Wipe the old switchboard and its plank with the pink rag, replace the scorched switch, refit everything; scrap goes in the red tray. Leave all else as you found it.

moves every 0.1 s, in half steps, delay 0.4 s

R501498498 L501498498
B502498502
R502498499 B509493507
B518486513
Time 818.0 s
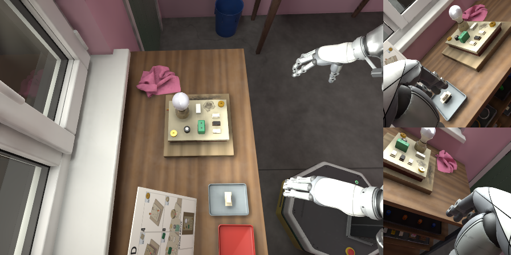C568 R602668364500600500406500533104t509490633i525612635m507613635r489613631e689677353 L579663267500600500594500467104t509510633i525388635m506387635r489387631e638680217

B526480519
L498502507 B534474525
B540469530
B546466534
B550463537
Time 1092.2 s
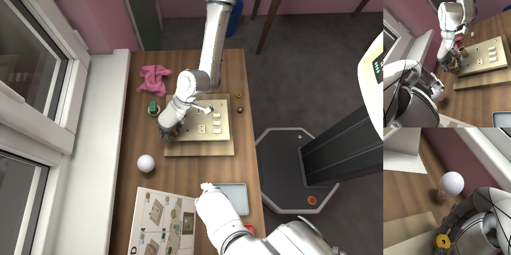C568 R480696324501600501415501447016t516535634i526569635m507567634r489545561e531599407 L513645255500600500551500414074t509510633i516388634m506453580r489457571e581542190

R501498496502612501500t501516495
R501496498502602501500t501511497i499495499m500497499
R501496498502562501500t500503499i500499500m500499500
R500496500502524501500t500499500i500501500m501500500
Rm500500499
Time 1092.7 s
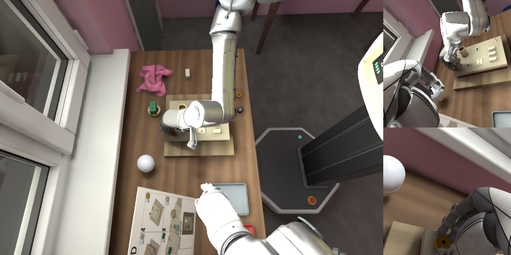C568 R480696323500600499416501555016t516535634i526568635m506566634r489546560e531613386 L513645255500600500551500414074t509510633i516388634m506453580r489457571e581542190

R501494502501494502500t500499500m500501500
R502494501500458500500i500501500m500501500e494480529
R501496502500422500500t500497500i500503500m500503500
R503498503500406500500t499494500i500505500m500506500r500499504e492460573
R504500505500404500500m500507500r500497507
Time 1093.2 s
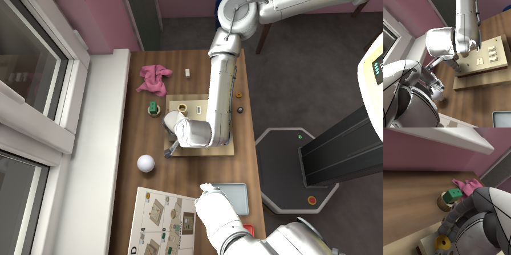C568 R480696323500600500443500582020t516533634i526570635m507568635r489546560e532617378 L513645255500600500551500414074t509510633i516388634m506453580r489457571e581542190

R504498505499404498500t499496500m500504500r500497507
R503498503498404499500r500499506e506468571
R503498503498404499500r500500505
R503498503498404499500e506464550
R501498504498404499500
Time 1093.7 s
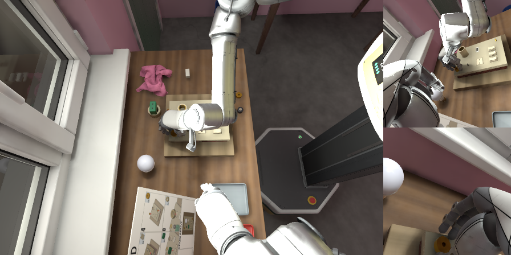C568 R480696323500600501405499531030t515528634i526574635m506574635r489545563e530609393 L513645255500600500551500414074t509510633i516388634m506453580r489457571e581542190

R501498504498404499500
R501500504498404499500
R499498502498404499500t500502500i500499500
R498496501498404499500t501505500i500495500m500496500e478450404
R497494503498414499500t501508500i500492500m500492500
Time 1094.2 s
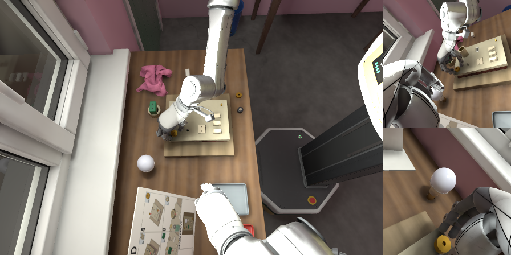C568 R480696323500600502416501445033t515526634i526575635m506575635r489544571e531599407 L513645255500600500551500414074t509510633i516388634m506453580r489457571e581542190

R502498506501448496500t502510500i499490500m500489500
Rt500501500i499500500m500501500
Rt500506498i499498499m500501499r500500499
R505498503500500500500t501512496i499494498m500499498r500500497
Rt501515495i499491497m500494498
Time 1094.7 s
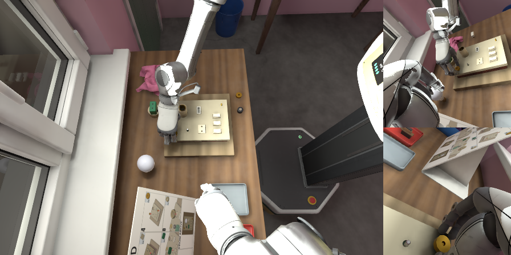C568 R480696323499600500489500401024t515531634i526571635m506572635r489544571e527586392 L513646255500600500551500414074t509510633i516388634m506453580r489457571e581543190

Rt500512496r500500497
Rt501514496i499490497m500495499r500500497
Rt500513496m500496499r500500497
Rt500509498i499493499m500499500r500500497
R502498501498510501500t500509498r500501497
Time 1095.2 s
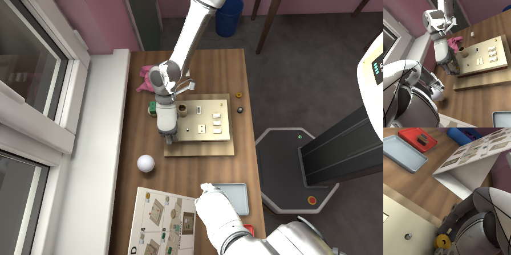C568 R480696324500600501496501400017t516535633i526569635m507568634r489544568e527586389 L513645255500600500551500414074t509510633i516388634m506453580r489457571e581543190

R502498501498550501500t500509497r500501497
R504500501500590500500t500510497i499495498r500501497
R506500500500608500500t500512496i499495498m500498499e519560588
R506498500501610502500t500514496i499494498m500497499r500501498
R504498501499612502500t500515496i499493498m500496499e517582530
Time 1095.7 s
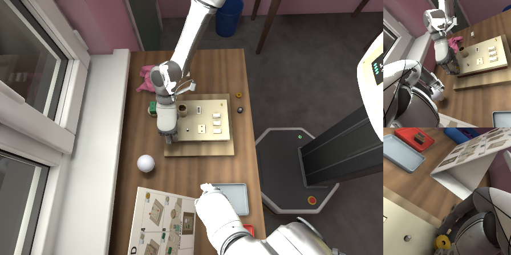C568 R479696324500600500489500401017t516534634i526568635m507567634r489544564e527586390 L513645255500600500551500414074t509510633i516388634m506453580r489457571e581543190

R506498498499612502500t500515496r500502499
R505498496501612502500t500515495i498491497m500495498e499558454
R503498495501610502500t500515495e493548427
R503498495502610501500t500515495
R503496495502612501500t500516496e496540399
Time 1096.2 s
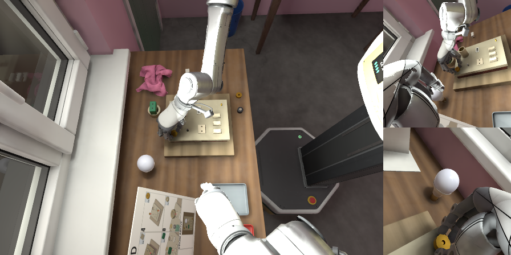C568 R480696324501600500410501456016t516535634i526568635m507566634r489546560e531599407 L513645255500600500551500414074t509510633i516388634m506453580r489457571e581542190

R501496496502612501500t500516496
R501496496502600501500t500511497i499494499m500497499
R501496498502560501500t500503499i500498500m500499500
R501496498502522501500t500499500i500500499m500500499
Ri500500499m500500499
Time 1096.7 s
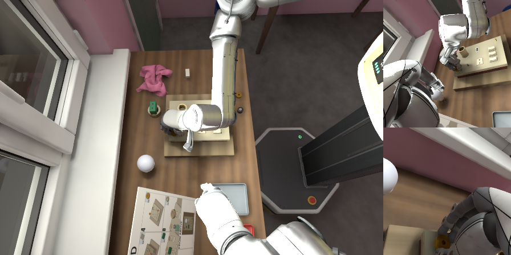C568 R480696323500600499416501555016t516534634i526568635m507566634r489547560e531612391 L513645255500600500551500414074t509510633i516388634m506453580r489457571e580542190

Rt500499499i500500499m500500499
Rt500499500i500501500
Rt499496499i500503500m500502500
Rt499494500i499505500m500505500r500498504
Rm500506500r500499505
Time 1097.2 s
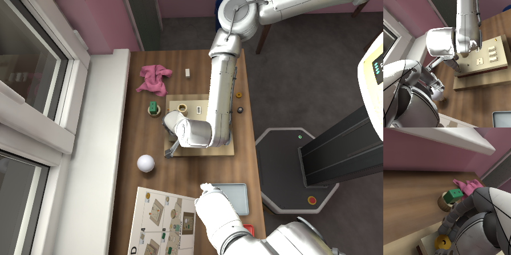C568 R480696323500600500442500582020t516533634i526570635m507569634r489547560e532618379 L513645255500600500551500414074t509510633i516388634m506453580r489457571e581542190

R501498504i500502500m500506501r500499506
Rm500502501r500499506
Rr500499505
Rm500498500r500498504
Rm500499500
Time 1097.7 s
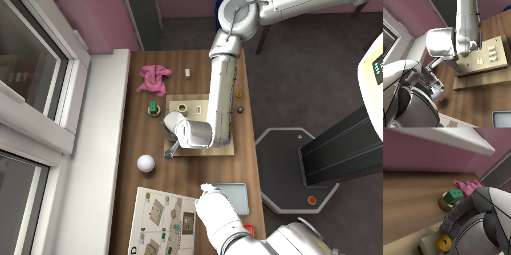C568 R480696323500600500442500582031t515528634i525575635m507574634r489546564e532618378 L513645255500600500551500414074t509510633i516388634m506453580r489457571e581542190

Rr500499502
Rr500500501
hold
hold
R501498504
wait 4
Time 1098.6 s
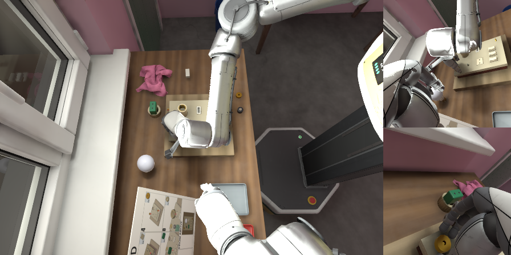C568 R480696323500600500442500582032t515527634i526575635m507575635r489543571e532618378 L513645255500600500551500414074t509510633i516388634m506453580r489457571e581542190

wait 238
R521476508500482500500e494480529
R544456516500460500500e488458566
R565464525500442500500e494462587
R580486531500430500500e503470597
R586498531499424498500e509472597
R586500531499422498500e515472594
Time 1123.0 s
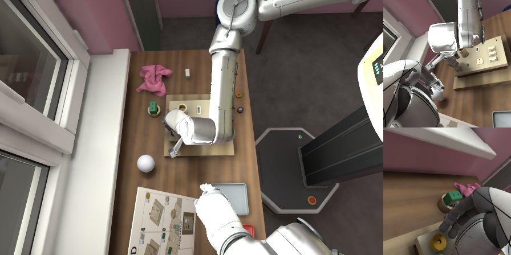C568 R483693324500600500435499576032t515527634i526575635m507575635r489543571e531616381 L513645255500600500551500414074t509510633i516388634m506453580r489457571e581542190

R586498531501422498500e519468593
R588498531501422496500e524468589
R587498529499420496500e529470587
R586498531499420498500e533468586
R587498533499422498500e536468581
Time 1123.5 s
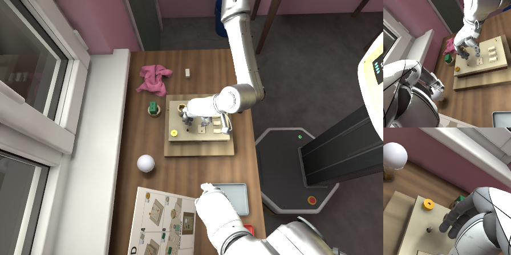C568 R503690331498600501402498519032t515527634i526575635m507575635r489543571e532607406 L513645255500600500551500414074t509510633i516388634m506453580r489457571e580542190

R586496531499422496500e538468574
R584498532499422496500e537466564
R582498532499422496500e532456553
R574496533499420496500e526450540
R565496537499420496500e521444529
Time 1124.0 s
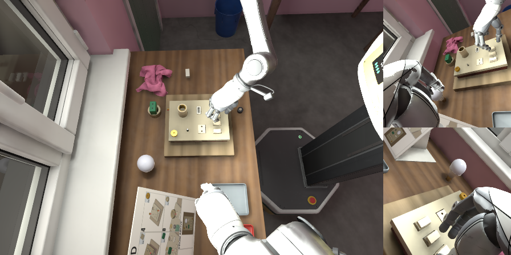C568 R526689339499600501414499449032t515527634i526575635m507575635r489543571e540599428 L513645255500600500551500414074t509510633i516388634m506453580r489457571e581542190

R553496545499422498500
R543496556499422498500
R523494571501422496500
R503496580501422496500
R489500578501422498500e490456480
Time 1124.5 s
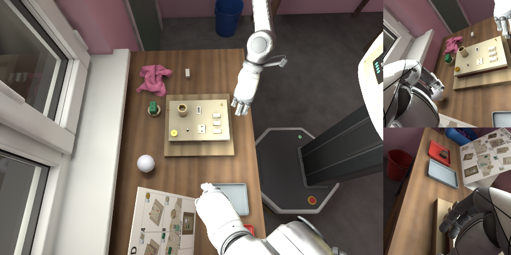C568 R545689348498600500471500404032t515527634i526575635m507575635r489543571e548588441 L513645255500600500551500414074t509510633i516388634m506453580r489457571e580542190

R485510569503424497500e487492483
R486544552503438497500e484544488
R490574536503456497500e482580487
R497556520503476497500e487560491
R500520508
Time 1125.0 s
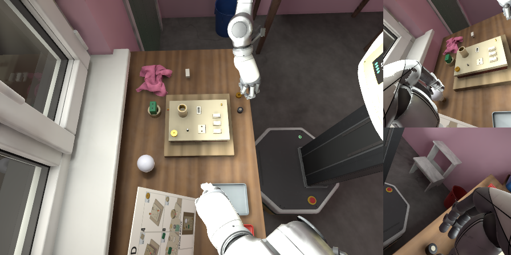C568 R548688366498600499542500409032t515527634i526575635m507575635r489543571e550573443 L513645255500600500551500414074t509510633i516388634m506453580r489457571e580542190

hold
hold
hold
hold
R500500500
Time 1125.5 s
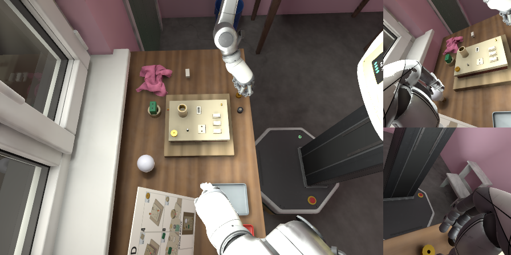C568 R546699373500600500565500424032t515527634i526575635m507575635r489543571e548585442 L513645255500600500551500414074t509510633i516388634m506453580r489457571e580542190

hold
hold
R502498499
hold
hold
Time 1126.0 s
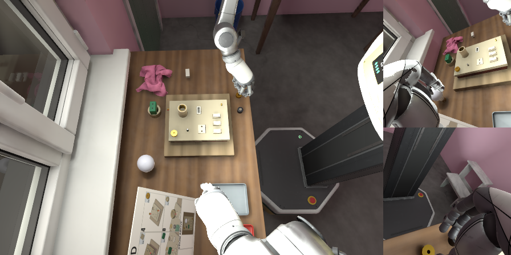C568 R546699373500600500565500424032t515527634i526575635m507575635r489543571e548585441 L513645255500600500551500414074t509510633i516388634m506453580r489457571e580542190

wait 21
R502536501500498500500
R504570501
R502566501
R501542502499500502500
R502520501
hold
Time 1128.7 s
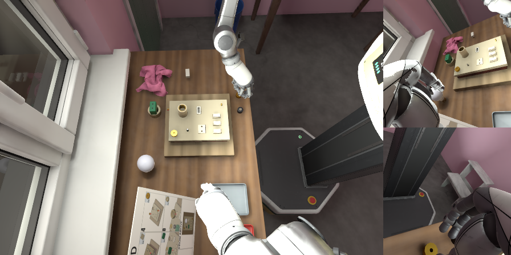C568 R546705373500600500565500424032t515527634i526575635m507575635r489543571e547587441 L513645255500600500551500414074t509510633i516388634m506453580r489457571e580542190

hold
Rm500499500
R500500500t500503500i500496500m500495500
Rt501507500i500493500m500492500
Rt502510500i500490500m500490500
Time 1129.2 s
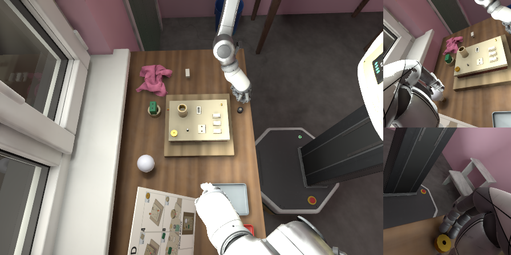C568 R546713373500600500565500424032t515527634i526575635m507575635r489543571e547596439 L513645255500600500551500414074t509510633i516388634m506453580r489457571e581542190

Rt501508500i500494500m500495500
Rt500498500i500501500m500499500
R502500501t500504498i499499499m500498498r500500499
Rt501511496i498495498m500494497r500500497
Rt501516495i498492498m500493497
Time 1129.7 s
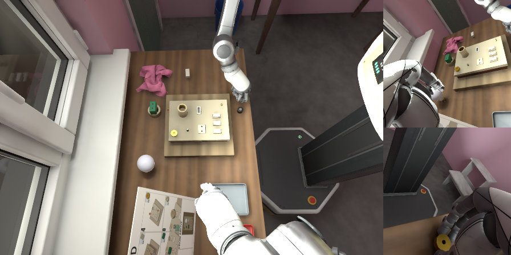C568 R546713373500600500565500424019t516533634i526568635m507567636r489543571e547596439 L513645255500600500551500414074t509510633i516388634m506453580r489457571e580542190

Rt501515496r500500497
Rt501514496i499492498m499494498r500500497
Rt501513497r500500497
Rt500513496i499491497r500500497
Rt500513496r500501497
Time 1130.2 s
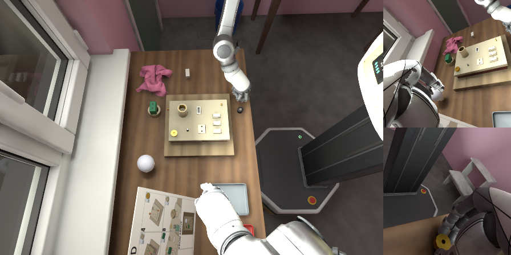C568 R546713373500600500565500424016t516534633i525568635m507566634r489544569e547596439 L513645255500600500551500414074t509510633i516388634m506453580r489457571e580542190

Rt501515496m500493498r500501497
Rt500515496r500501497
Rt500515496i499491498m500494498r500501497
R502482499500498500500t500515495
R499438496500496500500t500515495r500501499
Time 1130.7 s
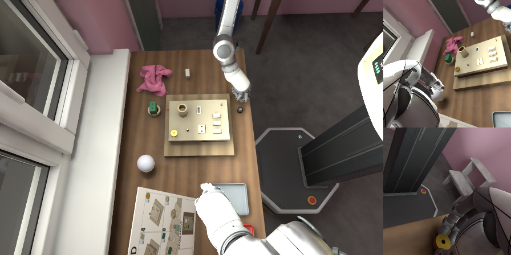C568 R546713373500600500565500424016t516534633i525568635m506565635r489544564e547596439 L513645255500600500551500414074t509510633i516388634m506453580r489457571e580542190

R485408486500492500500t500515495r499501499e496440501
R462414463500484500500t500515495e480452475
R442432444502478499500t500515495e461470445
R429442433502476499500t500515495e452476427
R432458437500478500500t500514495 Le494502502
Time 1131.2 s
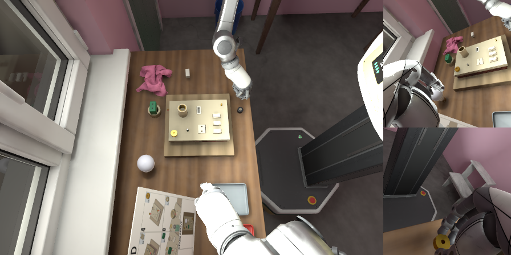C568 R545705372499600500567500426016t516534634i526568636m506565635r489546561e547592440 L513645255500600500551500414074t509510633i516388634m506453580r489457571e581542190

R445488447500480500500t500514495
R464510463500484500500t500514496
R482506482500490500500t499514496
Rt499514496
Rt499515495
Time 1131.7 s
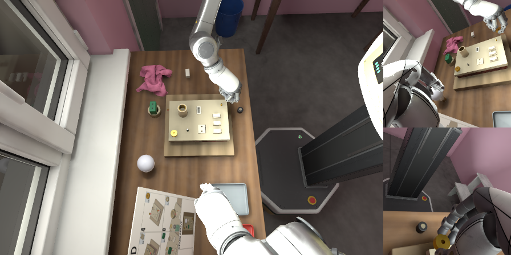C568 R529690357500600500580500440016t516534633i526568636m506565635r488546560e538582427 L513646255500600500551500414074t509510633i516388634m506453580r489457571e580542190

Rt499515495
Rt499515495
Rt499515496
Rt499514496
Rt499514496
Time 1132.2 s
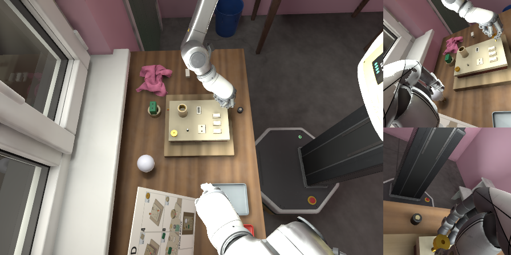C568 R525691354500600500584500446016t516534633i526568636m506565635r488546560e535585420 L513645255500600500551500414074t509510633i516388634m506453580r489457571e581542190

Rt499515495
Rt499515496e502518506
R502500499t499515496e510544520
Rt499515496e517560530
Rt499515495e522566531
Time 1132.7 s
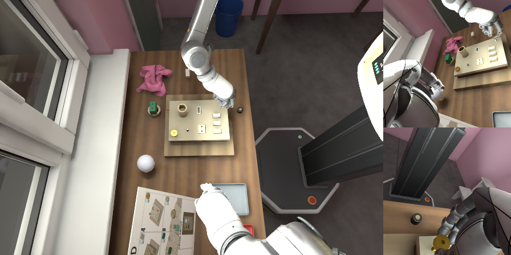C568 R525691354500600500584500446016t516534634i526568636m506565635r488546560e535585420 L513645255500600500551500414074t509510633i516388634m506453580r489457571e581542190

Rt499515495e522566527
Rt499515495e523566522
Rt498514496e523570516
Rt498514496e524568512
Rt498514496e528572509
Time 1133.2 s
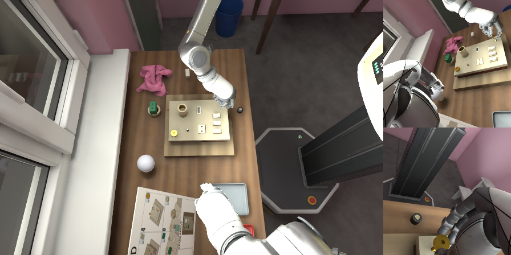C568 R525691354500600500584500446016t516534634i526568636m506565635r488546560e538596426 L513645255500600500551500414074t509510633i516388634m506453580r489457571e581542190

Rt498515495e528574504
Rt498515495e529572498
R502498501t498515495e519552494
Rt498515495e507522494
Rt498514495
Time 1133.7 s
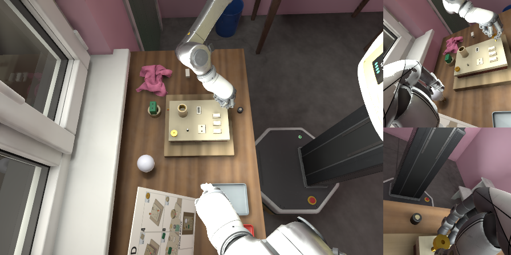C568 R525691354500600500584500445016t516534634i526568636m506565635r488546560e545614431 L513645255500600500551500414074t509510633i516388634m506453580r489457571e581542190

Rt498514495
Rt498514496
Rt498514496i499491497m500495498
Rt498514496
Rt498515496
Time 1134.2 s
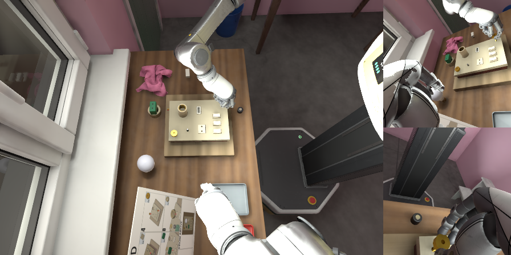C568 R525691354500600500584500446016t516534634i526568636m506565635r488546560e550625431 L513645255500600500551500414074t509510633i516388634m506453580r489457571e581542190

Rt498515495
Rt498515495
Rt497515495
Rt497514495i498491497
Rt497514496
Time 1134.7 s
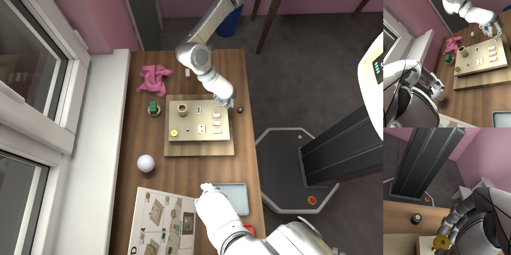C568 R525691354500600500584500446016t516534634i526567635m506565635r488546560e550625431 L513645255500600500551500414074t509510633i516388634m506453580r489457571e581542190

Rt497514496
Rt497515496
Rt497515495
Rt497515495
Rt497515495
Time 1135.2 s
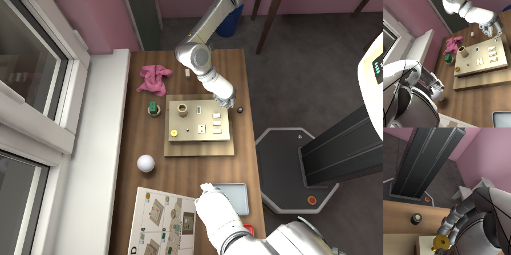C568 R525691354500600500584500446016t516534634i526567635m506565635r488546560e550625431 L513645255500600500551500414074t509510633i516388634m506453580r489457571e581542190

Rt497515495
Rt497515495
Rt497515495
Rt497515495
Rt497514495
Rt497514495
Rt497514495
Rt497515496
Rt497514496
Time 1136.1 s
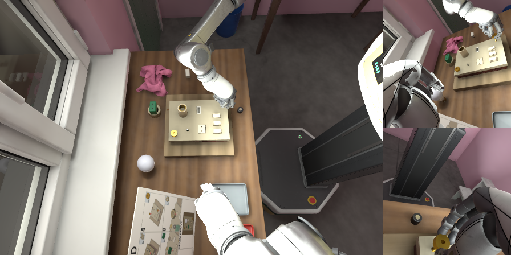C568 R525691354500600500584500446016t516534634i526567635m506565635r488546560e550625431 L513645255500600500551500414074t509510633i516388634m506453580r489457571e581542190

Rt497514496
Rt496515495
Rt496515495
Rt496515495
Rt496515495
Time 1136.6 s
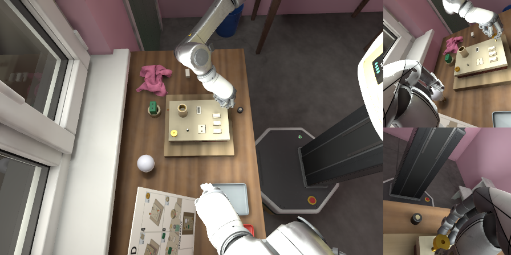C568 R525691354500600500584500446016t516534634i526567635m506565635r488546560e550625431 L513645255500600500551500414074t509510633i516388634m506453580r489457571e581542190

Rt496514495
Rt496514495
Rt496514496
Rt496514496
Rt496514496
Rt496515495
Rt496515495
Rt496515495
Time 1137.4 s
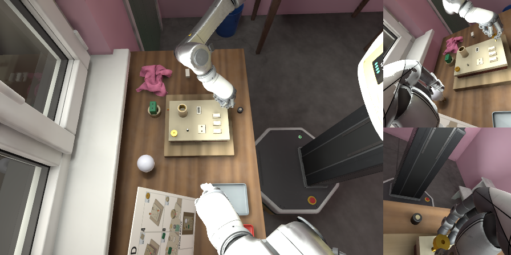C568 R525691354500600500584500446016t516534633i526567635m506565635r488546560e550625431 L513645255500600500551500414074t509510633i516388634m506453580r489457571e581542190

Rt496515496
Rt496514496
R500500500501502498500t496514496
R496504499504502491500t496515495
R496506499503500489500t496515495
R498506501t496515495
R501506502t495514495
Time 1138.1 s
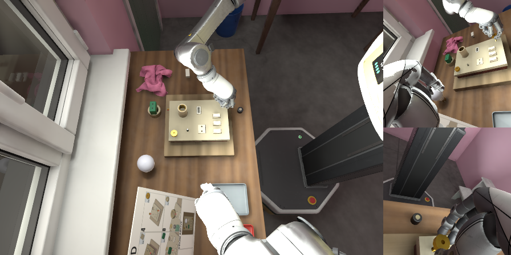C568 R525691354500600500584500445016t516534634i526567635m506565635r488546560e550625431 L513645255500600500551500414074t509510633i516388634m506453580r489457571e581542190

R502506501t495514495
R502506501t495514495
R502508501t495514496
R502508499t495514496
R502498501t495515496m500496499
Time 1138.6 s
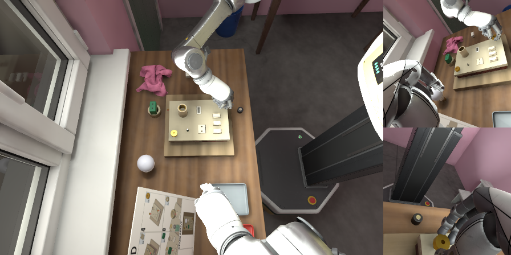C568 R524694354506600502583496445016t516534633i526567635m506565635r488546560e548626428 L513645255500600500551500414074t509510633i516388634m506453580r489457571e581542190

Rt495515495
Rt495515495
Rt495515495
Rt495514495
Rt495514495
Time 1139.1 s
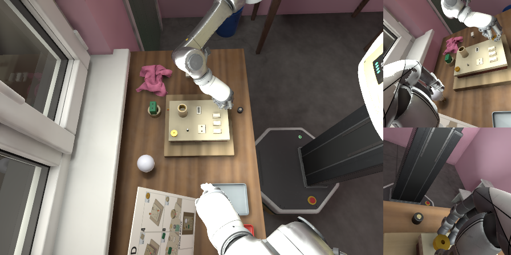C568 R524694354506600502583496445016t516534634i526567635m506564635r488546560e548626428 L513645255500600500551500414074t509510633i516388634m506453580r489457571e580542190

Rt495514496
Rt495514496
Rt495514496
Rt495515495
R502496499t495515495
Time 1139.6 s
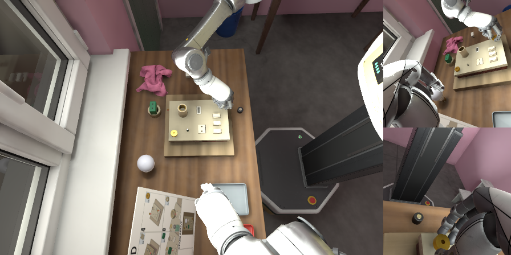C568 R524694354506600502583496445016t516534633i526567635m506565635r488546560e548626428 L513645255500600500551500414074t509510633i516388634m506453580r489457571e581542190

R502486499499502498500t495515495
R502480501t495514496
R502486501t494514496
Rt494514496
Rt494515495
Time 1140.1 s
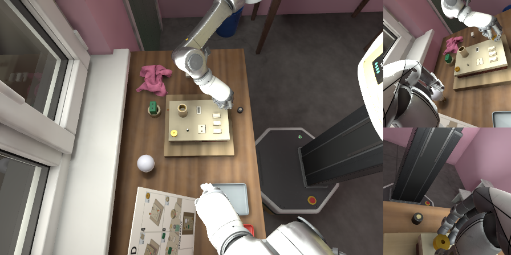C568 R524694353506600502583496445016t516534633i526567635m506565635r488546560e548626428 L513645255500600500551500414074t509510633i516388634m506453580r489457571e581542190

R501498502t494515495
Rt494515495
Rt494514495
Rt494514495
Rt494514496
Rt494514496
Rt494514496
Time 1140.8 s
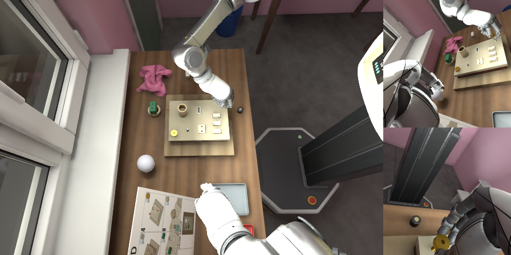C568 R524692353507600502583495444016t516534633i526567635m506565635r488546560e548625428 L513645255500600500551500414074t509510633i516388634m506453580r489457571e581542190

Rt494515495
Rt494514495
Rt494514495
Rt494514496
Rt494514496
Rt494514496
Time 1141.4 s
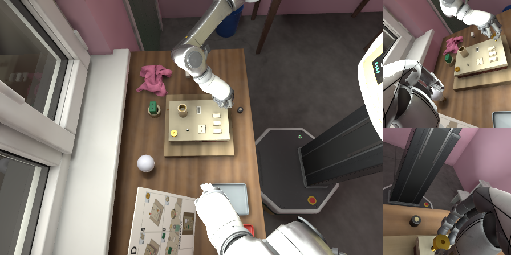C568 R524692353507600502583495444016t516534634i526567635m506565635r488546560e548625428 L513645255500600500551500414074t509510633i516388634m506453580r489457571e581542190

Rt494514495
Rt494514495
Rt494514495
Rt494514496m500496498
Rt494514496
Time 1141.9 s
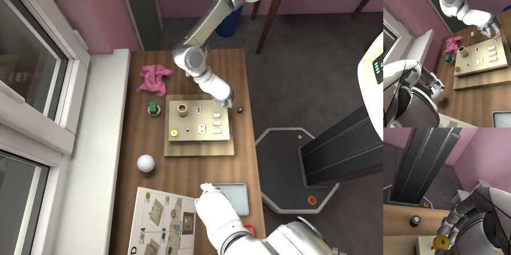C568 R524692353507600502583495444016t516534634i526567635m506565635r488546560e548625428 L513645255500600500551500414074t509510633i516388634m506453580r489457571e581542190

Rt494514496
Rt494514495
Rt494514495
Rt494514495
Rt494514496
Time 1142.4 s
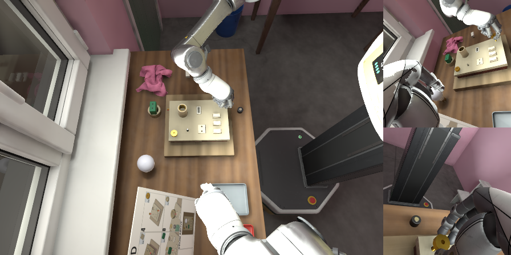C568 R524692353507600502583495444016t516534633i526567635m506564635r488546560e548625428 L513645255500600500551500414074t509510633i516388634m506453580r489457571e581542190

Rt494514496
Rt494514496
Rt494514496
Rt494514495
Rt494514495
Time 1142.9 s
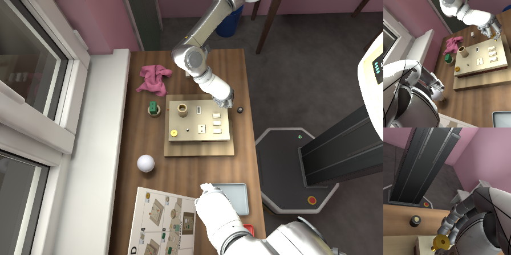C568 R524692353507600502583495444016t516534633i526567635m506564635r488546560e548625428 L513645255500600500551500414074t509510633i516388634m506453580r489457571e581542190

Rt494514495
Rt494514496
Rt494514496
Rt494514496
R502500501t494514496
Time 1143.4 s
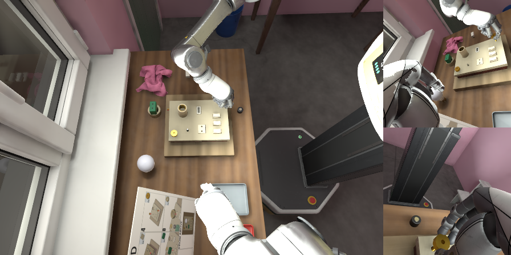C568 R524692353507600502583495444016t516534633i526567635m506564635r488546560e548625428 L513645255500600500551500414074t509510633i516388634m506453580r489457571e581542190

R504502499500498500500t494514495
R504506499t494514495
R502506499t494514495
R502506501t494514496
R502506501t494514496
